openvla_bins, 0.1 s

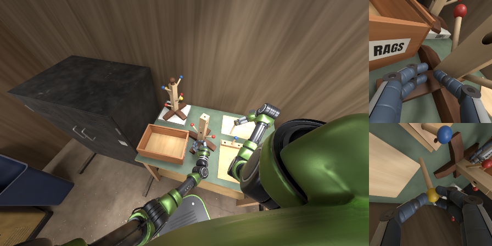R 375 -5 871, -57 30 76, -75 19 -64, 11, tips 0 -12 143, 12 17 146, -12 15 145. L 97 146 915, -23 -47 85, 79 -60 -11, 10, tips 0 14 145, 12 -13 147, -12 -13 147. Camera 882, 0 -60 -80

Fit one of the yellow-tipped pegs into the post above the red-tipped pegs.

116 121 132 116 117 131 0 128 128 128 128 128 128 128 128 128 128 128 128 128 128 128 34 128 128 128 128 128 128 128 128 128
